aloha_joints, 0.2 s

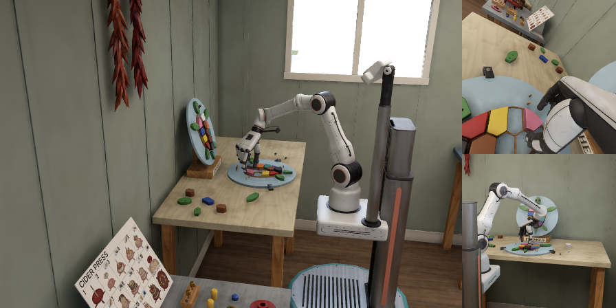R joints 36 22 94 15 85 -134, 562 -198 52, 0 1 -100, 52 85 0, 37, tips 22 27 176, 22 107 178, 9 63 100, -14 58 87, -31 57 79. Torso joints 377. Base. Camera 212 2207 1032, 17 -92 -35, -98 -19 1
[0.624, 0.384, 1.647, 0.256, 1.491, -2.345, 0.27, 0.022, 0.027, 0.176, 0.022, 0.107, 0.178, 0.009, 0.063, 0.100, -0.014, 0.058, 0.087, -0.031, 0.057, 0.079, 0.377, 0.000, 0.000, 0.000]

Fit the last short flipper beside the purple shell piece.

[0.587, 0.338, 1.659, 0.267, 1.475, -2.267, 0.27, 0.022, 0.026, 0.176, 0.022, 0.107, 0.178, 0.008, 0.062, 0.104, -0.014, 0.058, 0.090, -0.030, 0.055, 0.082, 0.377, 0.000, 0.000, 0.000]
